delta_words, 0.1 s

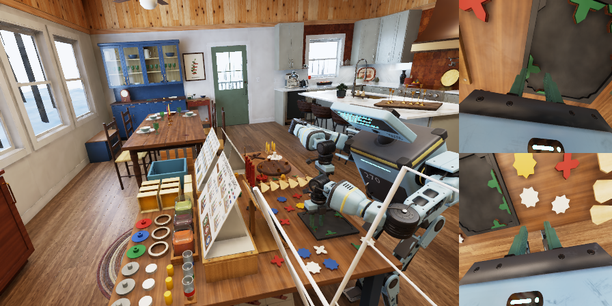R 471 632 1155, 0 100 1, -17 -1 99, 34. L 364 720 930, 0 100 -1, 98 0 17, 35. Base. Camera 763, -2 35 94, 100 6 0

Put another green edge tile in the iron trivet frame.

R left 9 away 32 tipaway 0 L right 32 up 10 near 28 tipaway 0 open 4 B500500500
